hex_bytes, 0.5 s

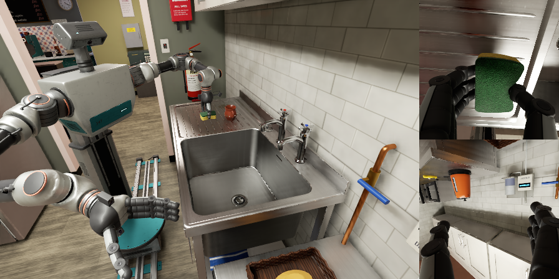R -142 383 268, 88 17 -43, 44 0 90, 126, tips 0 -76 145, 23 74 147, 0 74 147, -23 74 147. L -41 525 1218, 0 100 0, 20 0 -98, 41, tips 0 35 145, 23 -23 147, 0 -23 147, -23 -23 147. Base. Camera 886, -3 51 86, 100 6 0

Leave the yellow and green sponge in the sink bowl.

800800800800800800000800800800800800800800800800800800800751DF9837800800800CB4800800800800800800800800800800800800800800800
